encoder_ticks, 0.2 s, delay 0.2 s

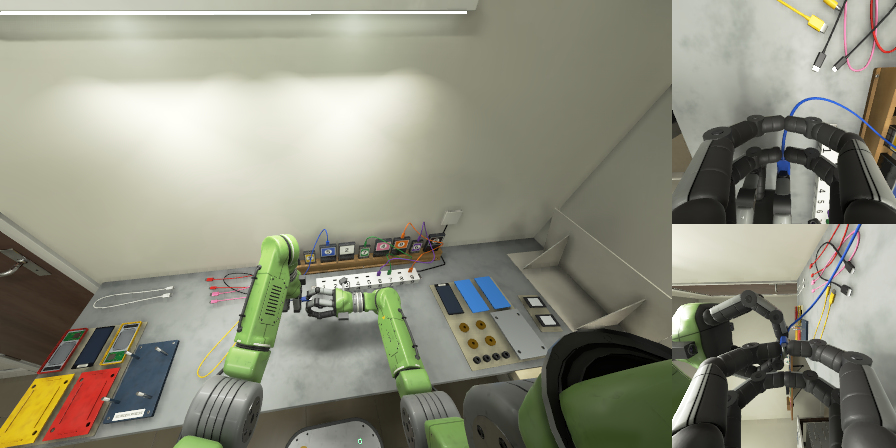R joints 3 -13 31 63 121 -102 112, 458 32 133, 14 99 -3, 0 -3 -100, 3, tips 17 -9 131, 18 10 131, -18 5 129, -18 -5 130. L joints -18 -15 71 52 127 139 -41, 478 68 125, 0 0 -100, 100 -9 0, 0, tips 18 6 133, 18 -6 133, -18 -9 130, -18 8 131. Torso joints 803. Base. Camera 114 -13 804, 71 -11 -69, -15 -99 0
2084,1895,2405,2762,3423,883,3328,3,17,-9,131,18,10,131,-18,5,129,-18,-5,130,1844,1876,2861,2643,3490,3634,1585,0,18,6,133,18,-6,133,-18,-9,130,-18,8,131,803,0,0,2048

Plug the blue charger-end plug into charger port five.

2083,1895,2405,2762,3423,883,3328,0,18,15,110,19,-25,96,-18,-27,98,-18,27,97,1844,1876,2861,2643,3490,3634,1585,0,18,-7,123,18,15,119,-18,8,120,-18,-10,120,803,0,0,2048
